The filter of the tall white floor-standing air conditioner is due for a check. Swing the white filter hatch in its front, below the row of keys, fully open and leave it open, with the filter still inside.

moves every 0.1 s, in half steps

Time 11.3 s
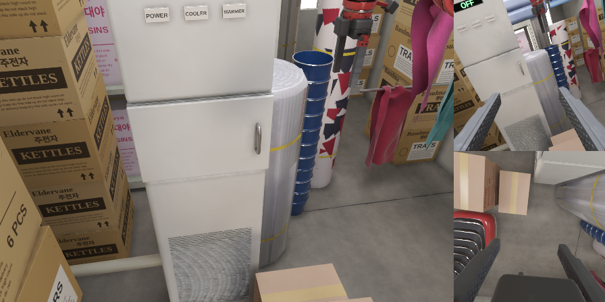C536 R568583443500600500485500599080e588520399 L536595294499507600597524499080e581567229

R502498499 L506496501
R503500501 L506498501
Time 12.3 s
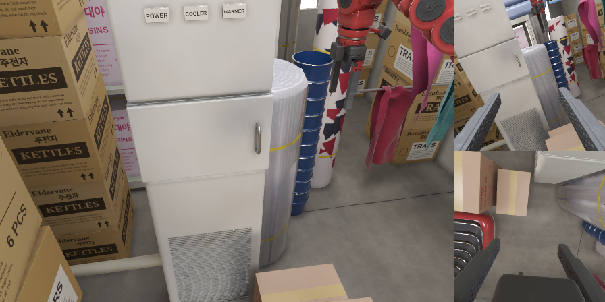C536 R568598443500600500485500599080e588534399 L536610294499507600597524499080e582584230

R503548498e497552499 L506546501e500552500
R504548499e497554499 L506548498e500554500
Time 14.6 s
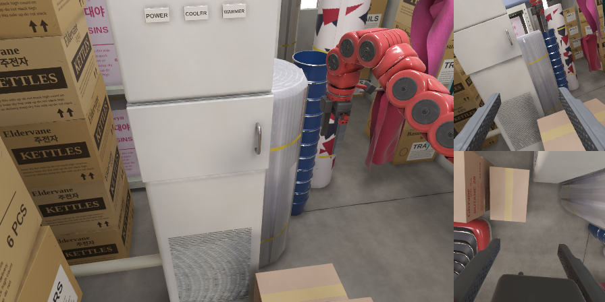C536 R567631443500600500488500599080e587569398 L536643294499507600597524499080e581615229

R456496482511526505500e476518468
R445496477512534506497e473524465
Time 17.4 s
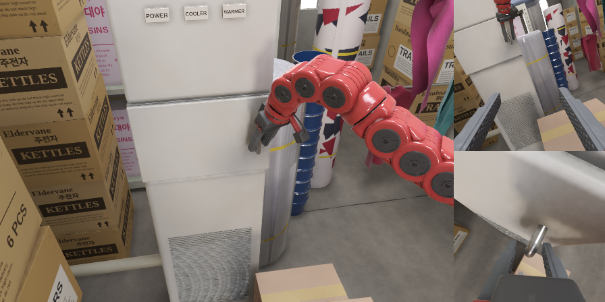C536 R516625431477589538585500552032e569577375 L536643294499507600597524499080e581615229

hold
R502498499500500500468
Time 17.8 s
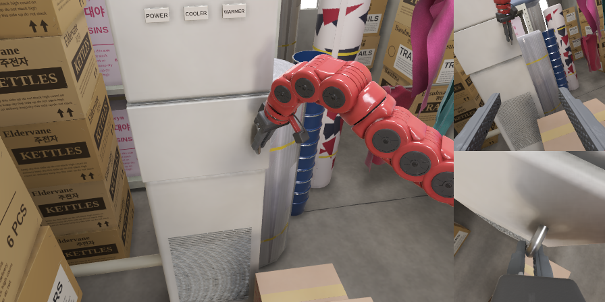C536 R516625431476589538585500552010e569577375 L536643294499507600597524499080e581615229

hold
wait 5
R507496500
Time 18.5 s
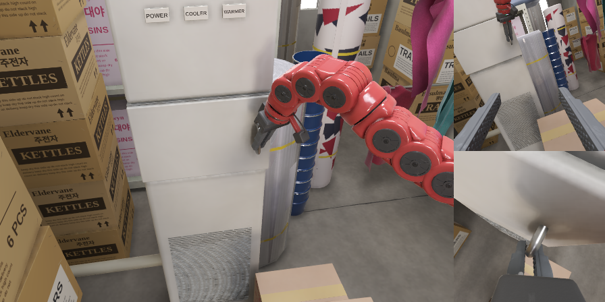C536 R516625431476589538585501552010e569577375 L536643294499507600597524499080e581615229

hold
hold
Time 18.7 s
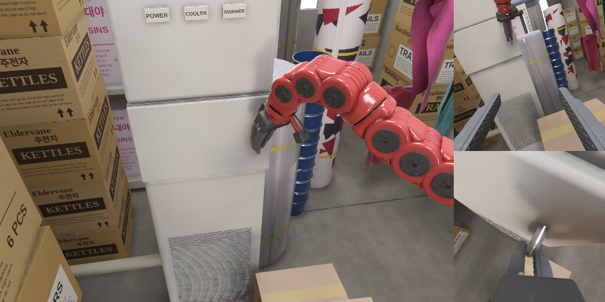C536 R516625431476589538585501552010e569577375 L536643294499507600597524499080e581615229

hold
R506496498
R508496490502502499500
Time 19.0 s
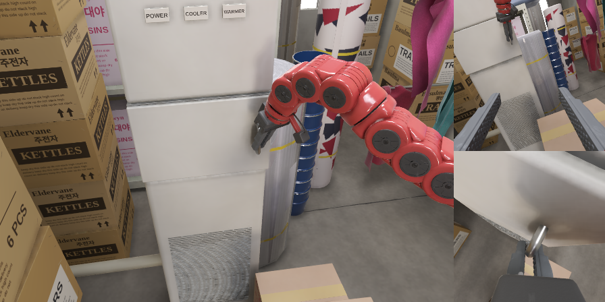C536 R516625431476589538585501552010e569577375 L536643294499507600597524499080e581615229

R507496478502508499500
R507496464502514499500
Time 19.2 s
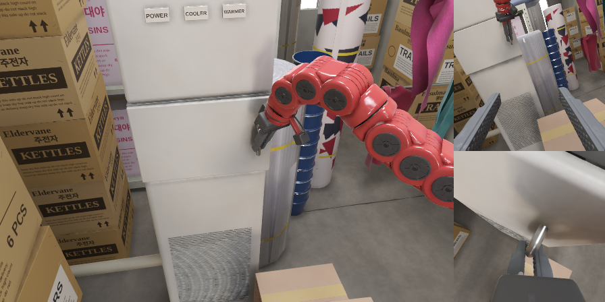C536 R516625429477589539587501550010e569578374 L536643294499507600597524499080e581615229

R506496449502518499500
R503496434502524499500
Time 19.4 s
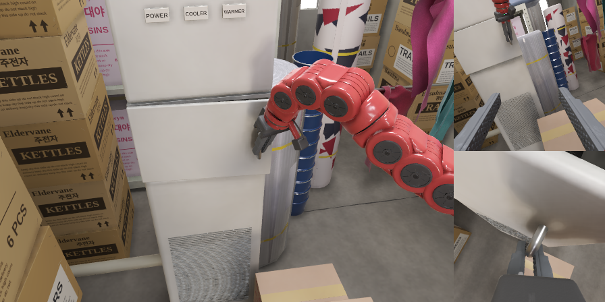C536 R516625425479589540589501545010e569579371 L536643294499507600597524499080e581615229

R499496421502528499500
R494496414499532498500
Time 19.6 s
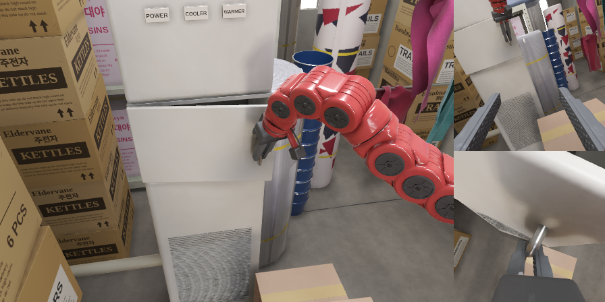C536 R515625418483589542593501537010e567581366 L536643294499507600597524499080e581615229

R491496409499532498500
R485496408499532498500
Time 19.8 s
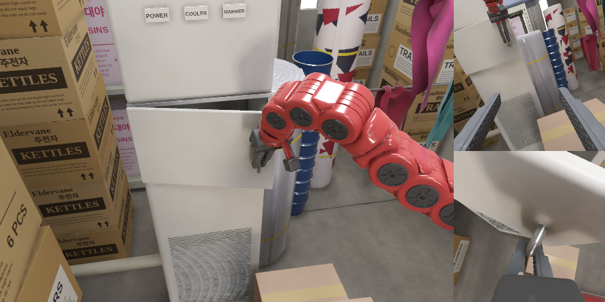C536 R514625410487589544596501527010e565581360 L536643294499507600597524499080e581615229

R481496413499530498500
R481496423499528498500
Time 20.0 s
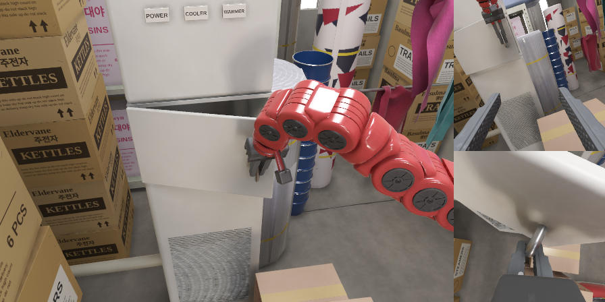C536 R512625402492589545599501517010e562579355 L536643294499507600597524499080e581615229

R482498435499524498500
R486498451499518498500
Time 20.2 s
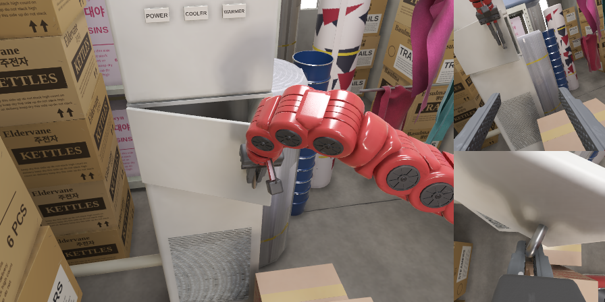C536 R510625397495589546600500509010e560575351 L536643294499507600597524499080e581615229

R491498465497510499500
R496498481497504499500
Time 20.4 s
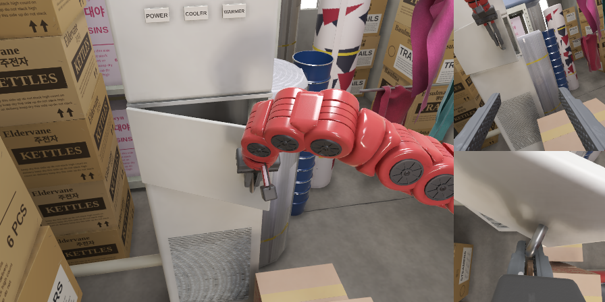C536 R509625394497589546600500506010e559572350 L536643294499507600597524499080e581615229

hold
hold
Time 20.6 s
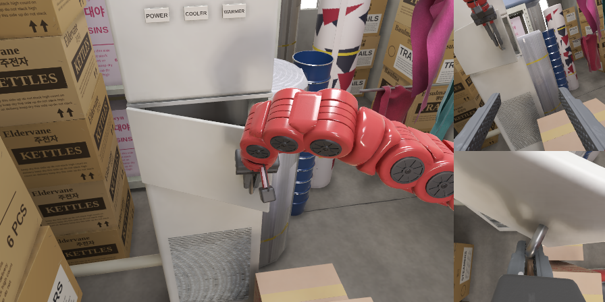C536 R509625393497589546600501506010e559570350 L536643294499507600597524499080e581615229

hold
R504498499499500498523
hold
